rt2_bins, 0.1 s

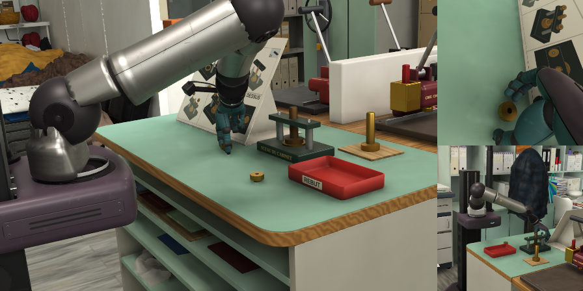R 484 307 14, 1 0 -100, 30 95 0, 51, tips 15 13 124, 24 79 125, 6 79 125, -10 40 65, -21 39 57. Camera -53 -908 382, 38 89 -27, 91 -41 -7

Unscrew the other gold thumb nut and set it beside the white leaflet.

0 128 127 134 128 128 128 122 128 128 128 128 128 128 128 128 128 128 128 128 128 128 128
